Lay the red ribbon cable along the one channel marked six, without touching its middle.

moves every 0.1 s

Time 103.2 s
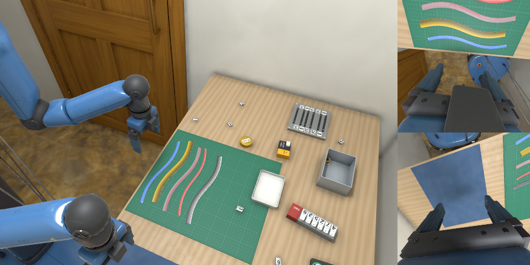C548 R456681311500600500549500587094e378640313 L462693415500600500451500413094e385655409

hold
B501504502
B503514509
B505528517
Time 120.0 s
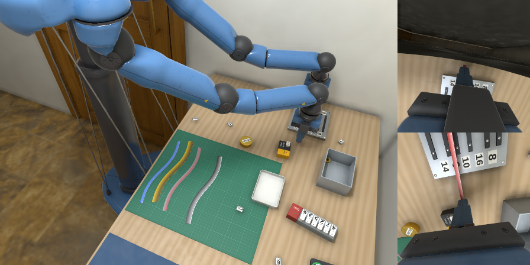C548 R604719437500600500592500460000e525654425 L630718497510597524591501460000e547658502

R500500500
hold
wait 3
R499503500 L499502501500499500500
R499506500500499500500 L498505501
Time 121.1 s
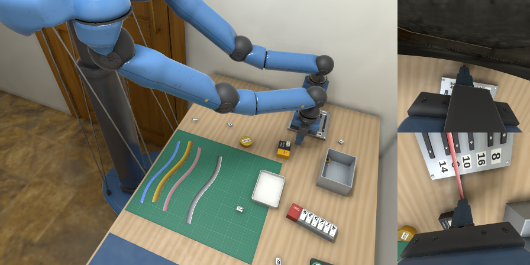C548 R604723437500600500592500461000e525654425 L630721497510597524592500460000e546658502

R500505500 L500504500
R500504500
hold
hold
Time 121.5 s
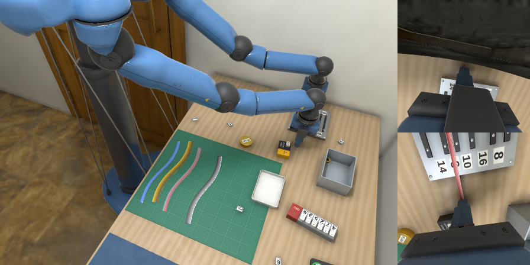C548 R604725437500600500592500461000e526653425 L630723497510597524592500460000e546658502

hold
hold
hold
R500500501 L500500501
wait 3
R499499500500500500525 L500500500500499500525
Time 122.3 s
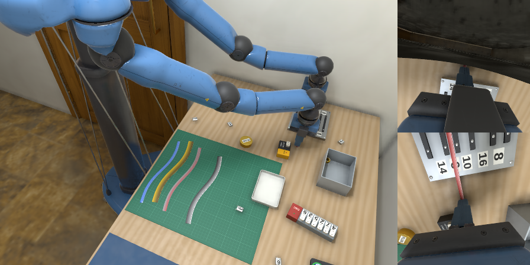C548 R604725438500600500592500461000e526653425 L630723497510597524592500461000e546658502

hold
R500500500
hold
L499499500
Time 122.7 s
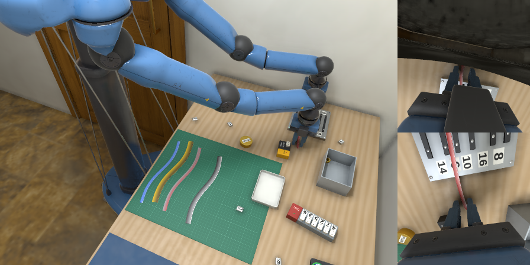C548 R604725438500600500592500461025e526653425 L630723497510597524592500461025e547658502

hold
hold
hold
R499496500500499500506 L499496499500501500506
R499488499 L498489497
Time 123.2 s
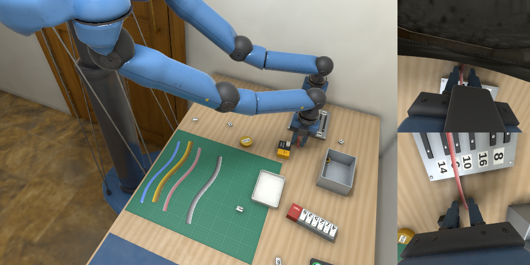C548 R604724438500600500592500461025e526653425 L629722497510597524592500461025e546658502

R497480498500494500522 L495480491499505500522
R494474495500486500500 L490474485498511501500
R490474494500479500538 L484474481496517503519
R487477495500474500500 L481479481494522504500
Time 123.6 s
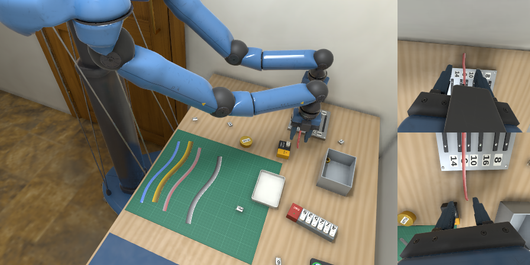C548 R602714436501600500598499480049e522658424 L625712491511598519585500447061e542663501

R484483496500472500529 L479485483493525506517
R483488497499471501500 L478490485493526508500
R485492499499474501517 L480493488493524508517
R487495500500479501500 L484496491494520508500
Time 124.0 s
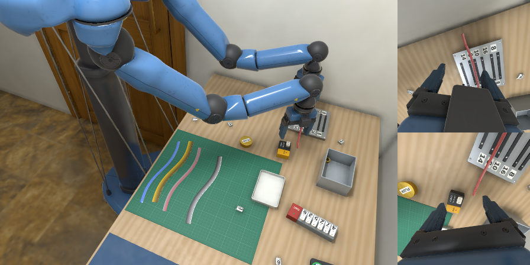C548 R595708435501600500598499521092e517664423 L616707485506600505559500420093e538667502

R490497500500485500500 L488498495496515506500
R494498500500491500500 L492499497498509504500
R497499500500495501500 L496499498499505503500
hold
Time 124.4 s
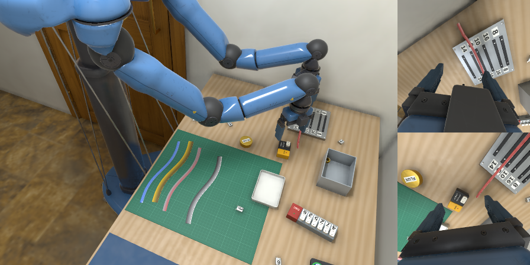C548 R592707435500600500593500537094e515667423 L613706483500600500545500411094e538667503

R500500500500500500500 L500500500
hold
hold
hold
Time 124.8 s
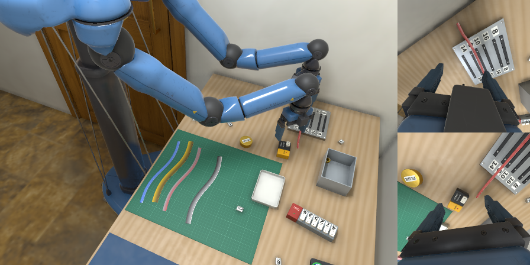C548 R592707435500600500593500537094e515667423 L613706483499600500545501411094e538667503

hold
hold
hold
hold
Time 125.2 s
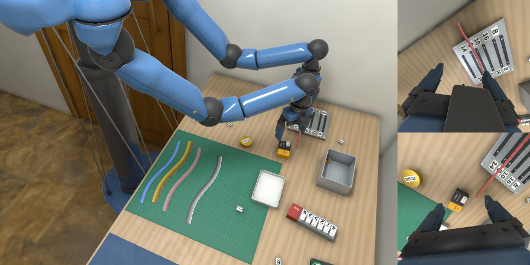C548 R592707435500600500593500537094e515667423 L613706483499600500545501411094e538667503

hold
hold
hold
hold
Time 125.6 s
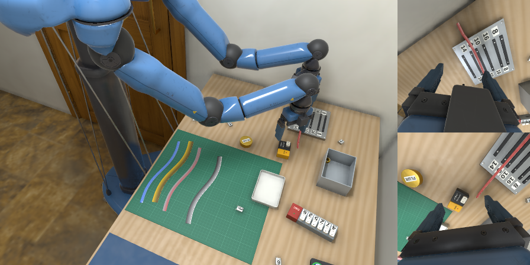C548 R592707435500600500593500537094e515667423 L613706483499600500545501411094e538667503

done
